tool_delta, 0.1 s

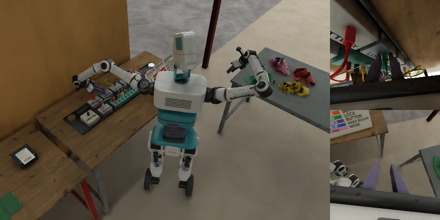R 546 1159 1551, -23 87 44, 89 1 46, 31. L -439 1438 1584, 63 70 34, -47 0 88, 22. Base. Camera 1496, 3 72 70, 100 -5 0

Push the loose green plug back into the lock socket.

R500500500 L500500486500500500507 B500500500
